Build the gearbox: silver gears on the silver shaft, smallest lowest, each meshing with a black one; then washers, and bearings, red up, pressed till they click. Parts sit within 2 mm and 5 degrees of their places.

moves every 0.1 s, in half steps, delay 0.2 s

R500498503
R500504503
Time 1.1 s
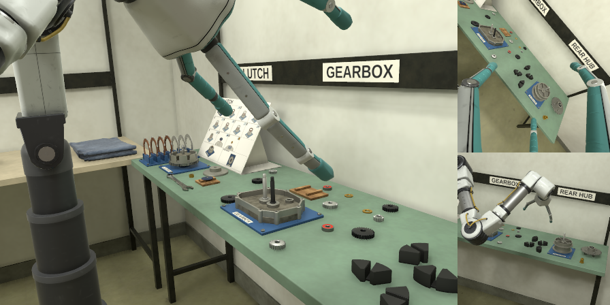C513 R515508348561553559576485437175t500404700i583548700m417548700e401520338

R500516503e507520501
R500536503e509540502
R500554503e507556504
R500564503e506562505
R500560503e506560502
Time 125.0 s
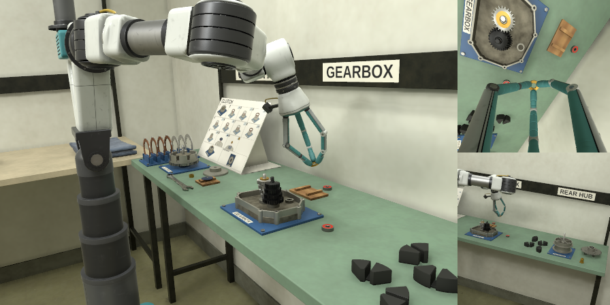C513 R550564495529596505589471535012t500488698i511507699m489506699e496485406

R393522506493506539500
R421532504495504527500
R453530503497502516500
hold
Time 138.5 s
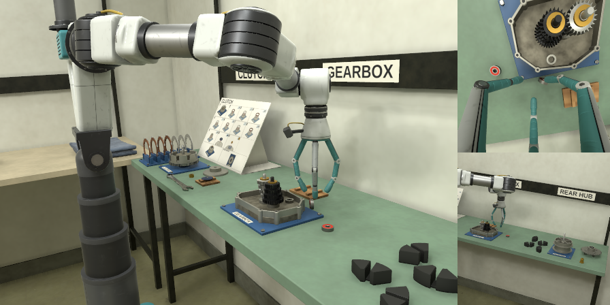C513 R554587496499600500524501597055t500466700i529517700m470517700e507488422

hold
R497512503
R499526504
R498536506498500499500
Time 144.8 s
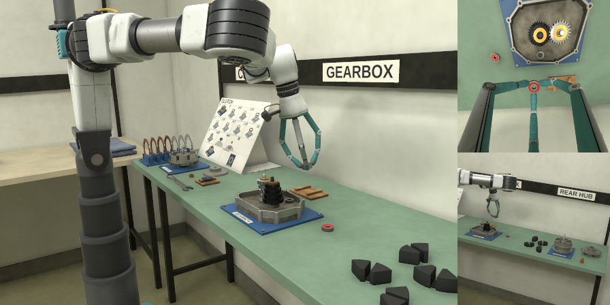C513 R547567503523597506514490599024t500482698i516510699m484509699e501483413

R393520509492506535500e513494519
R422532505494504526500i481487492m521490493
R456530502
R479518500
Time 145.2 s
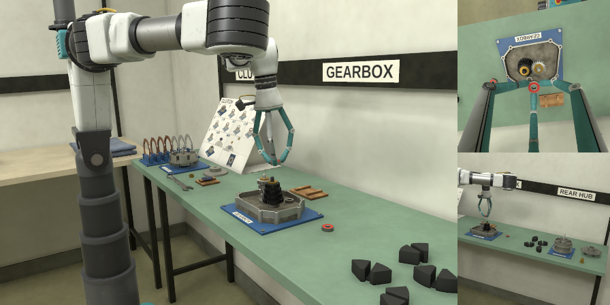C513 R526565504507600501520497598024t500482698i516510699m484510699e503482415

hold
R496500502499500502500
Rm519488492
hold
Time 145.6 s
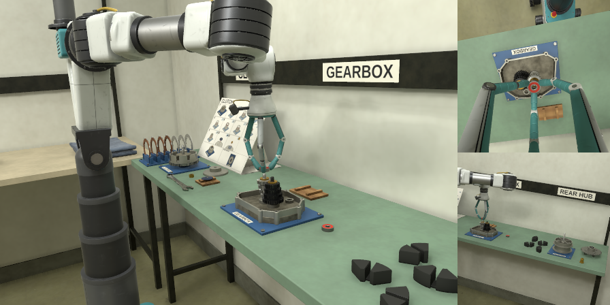C513 R520570504500600500521500598024t500482698i516509699m484510699e503482416

hold
R496502502
R496508502501500498500
R497514503
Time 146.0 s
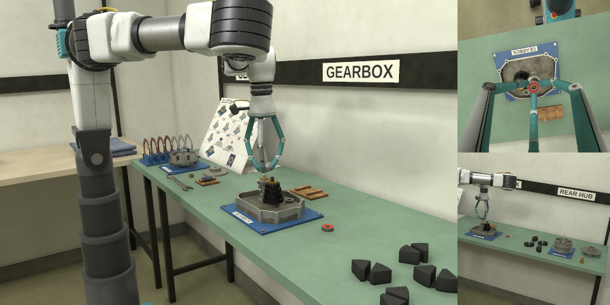C513 R520570505500600499521501598024t500482698i516509699m484509699e504482416

R497518503
R497518503
R496518502
R497512500
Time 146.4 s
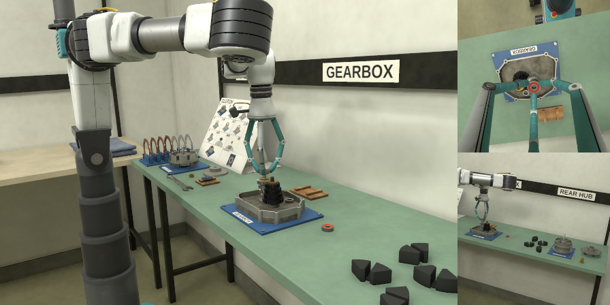C513 R520572505500600500521500598024t500482698i516509699m484509699e504483416

hold
hold
R497500500
hold
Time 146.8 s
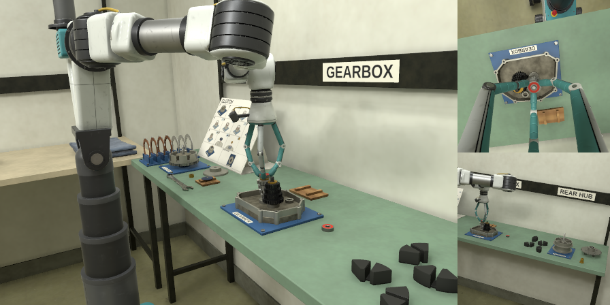C513 R520574505500600500521500598024t500482698i516509699m484509699e504484417

hold
Rt500525490i467480483m533482484
R497502500t500539482i450471469m550472470
R497508500t500542480i448469466m552470467
R496514502i448469466
R496522502t500540481m552469467
R497526503
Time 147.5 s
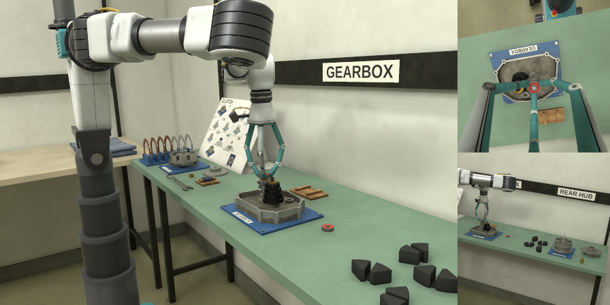C513 R520575505500600500521500598022t500484698i516509698m485510698e504484416

R497530500t500541479i448470467m551470467
R497532500
hold
hold
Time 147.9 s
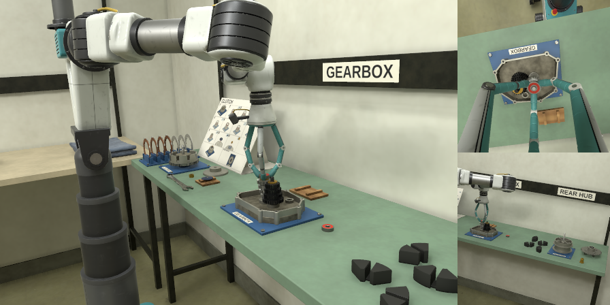C513 R520576505501600500521500598022t500483697i516508698m485509698e504485417

hold
R497512500
R496502502
R496494502
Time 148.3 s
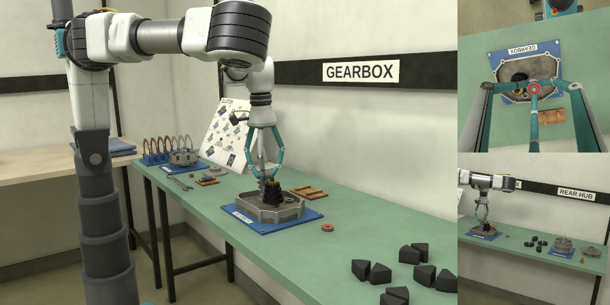C513 R520576505501600501521499598022t500483696i516507698m486510697e504486417

R496490502
R496490502
hold
hold
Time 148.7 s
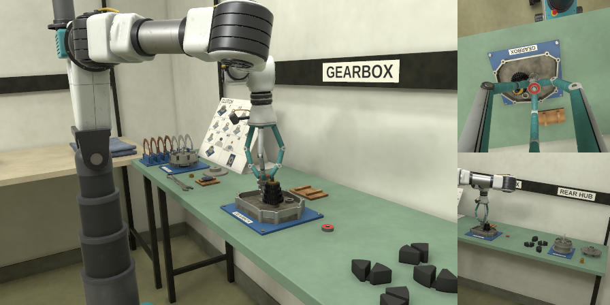C513 R520576505500600500521500598022t500484696i516508698m486511698e504485417

hold
R496496502t500535486i454475474m543473475
R496498502t500524492i468483485m530481486
Rt500508498i489494497m511493497
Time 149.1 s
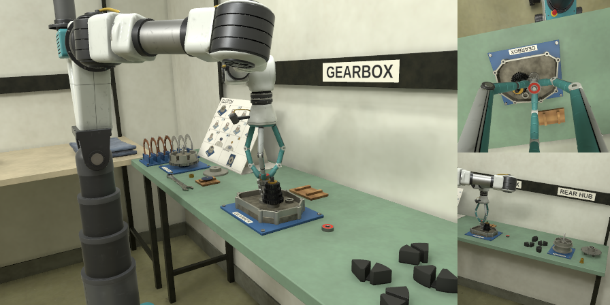C513 R520576505500600500521500598022t500483696i516508698m486511698e504485417

Rt500500499i501500500m500501500
Rt500499499i501501500m500501499
Rt500499499i501501499m499501499
Ri501500500
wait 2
Rt500492501i507505500m493504500
Rt500487502i508506500m490505501
Rt500488503m491504502
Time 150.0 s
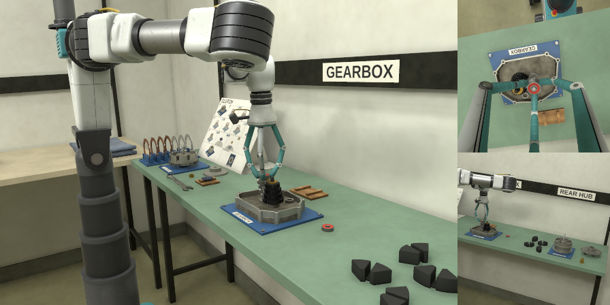C513 R520576505500600500521500598028t500480696i519509699m483512698e504485417

Rt500496502i503503501m495501501
R497486500
R498464499m500499500
R511446483t500504500i496498500m504497500
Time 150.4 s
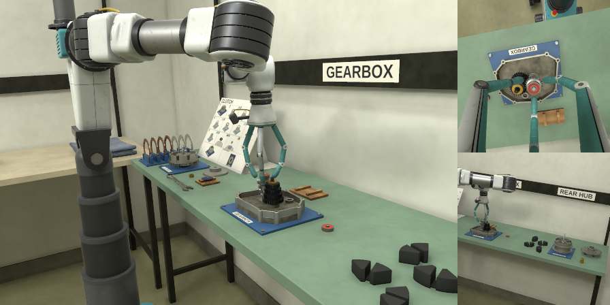C513 R520576505500600500521500598050t500468699i527515699m473517700e504485417

R535438456500496500500t500503500i495497499m504497500
R558450426500494500500t500508498i488493497m511494497
R575468401500490500500t500501500i498499500m501499500
R582486391500488497500t500506499i493496498m508496498
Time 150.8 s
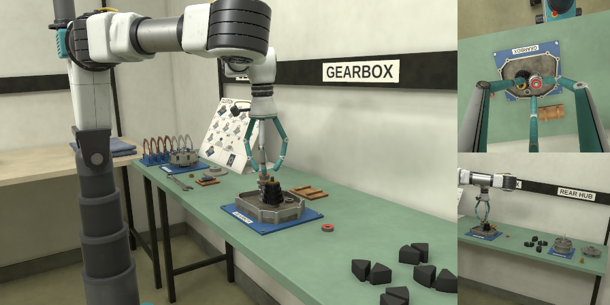C513 R523568501500600500520500598042t500472699i523513699m476514699e500482412

R584498388499486492500t500498502i505503502m496502502
R579510394497488482500t500498501
R567526405496488468500
R551548420496490458500i502501500
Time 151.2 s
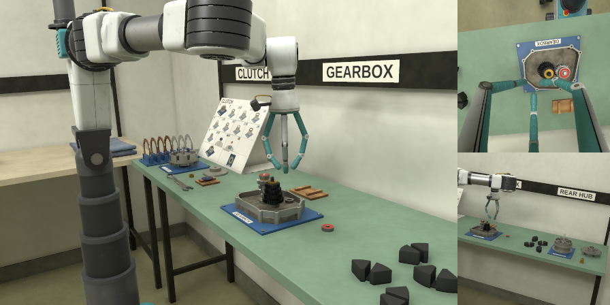C513 R535566486501600501514499599030t500477699i518510698m482511698e493482404

R534568437496490452500
R520582457496492452500
R509590474496494458500
R502576488497494469500
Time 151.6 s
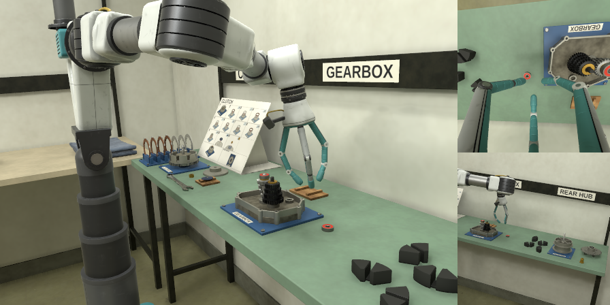C513 R546572471521598499508499600040t500473700i523513699m477513700e484484396

R497548497
hold
hold
hold
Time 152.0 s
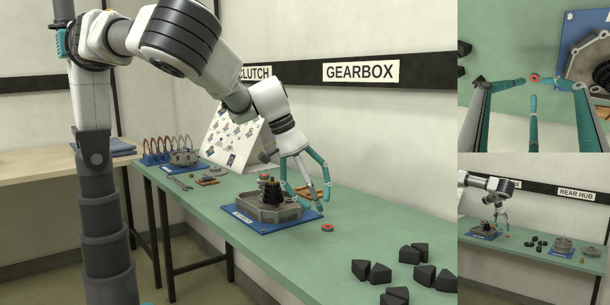C513 R549585468539592498505500600040t500473700i523513699m477513700e480487393

hold
R514508499501500514500
R530518499500500528500
R541524501502500541500e553494539
R540526502501500548500
